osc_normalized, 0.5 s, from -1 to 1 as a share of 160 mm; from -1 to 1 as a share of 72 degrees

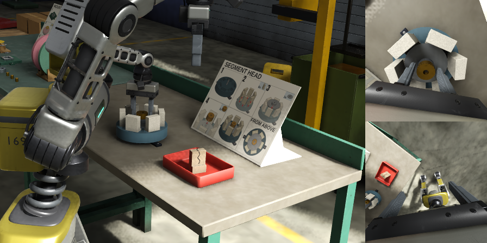R 341 18 485, 0 0 -100, 0 -100 0, 110. L 135 703 93, 0 0 -100, -98 20 0, 53. Base. Camera 364 -1327 798, -4 94 -34, 100 5 4

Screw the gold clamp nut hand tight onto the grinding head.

[0.000, 0.000, 0.000, 0.000, 0.000, 0.000, -1.00, -0.002, -0.003, 0.001, -0.001, 0.000, 0.807, 0.03, 0.000, 0.000, 0.000]
